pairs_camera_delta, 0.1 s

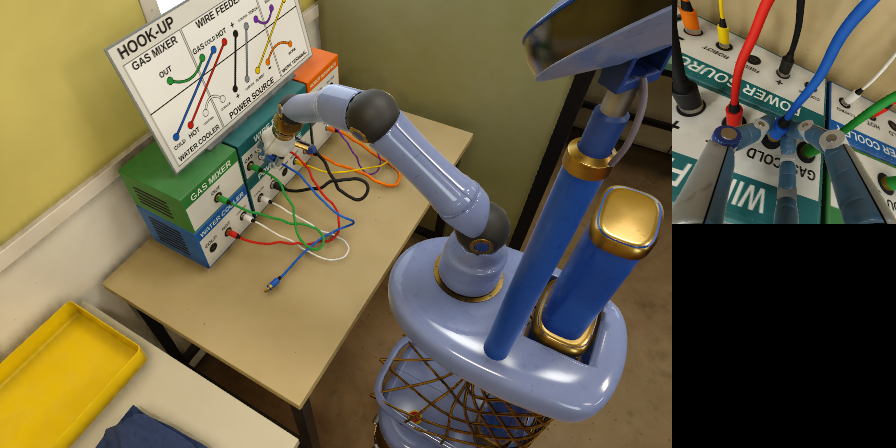R -186 -186 1348, -34 34 88, -62 62 -48, 9, tips 0 -19 149, 6 7 146, -4 8 146. Base. Camera 1911, -4 -64 -76

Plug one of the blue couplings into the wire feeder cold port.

position x=-2 y=-2 z=+1 grip=+33 thumb thumb_x=+0 thumb_y=+38 thumb_z=-24 index index_x=-34 index_y=-29 index_z=-42 middle middle_x=+32 middle_y=-25 middle_z=-36 | base forward=+0 left=+0 turn_left=+0.0
